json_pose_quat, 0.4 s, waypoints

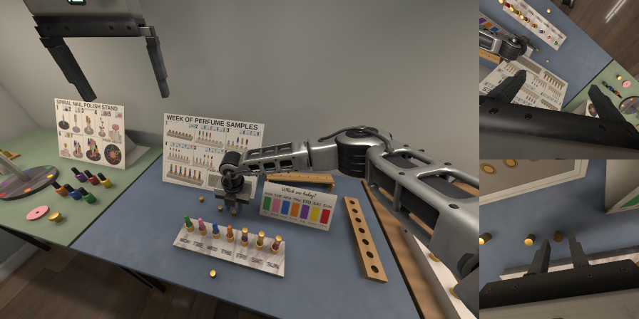R 448 -45 45, 0 0 -100, -38 -92 0, 32. L 431 130 462, 0 0 -100, 0 100 0, 110. Base. Camera 124 -13 547, 76 -12 -64, -16 -99 0
{"right": {"position": [0.448, -0.045, 0.045], "rotation": [0.002, 0.981, -0.195, 0.000], "gripper": 0.032}, "left": {"position": [0.431, 0.130, 0.462], "rotation": [0.000, 0.000, 1.000, 0.000], "gripper": 0.110}, "base": [0.000, 0.000, 0.000]}

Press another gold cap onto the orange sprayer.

{"right": {"position": [0.448, -0.045, 0.030]}}
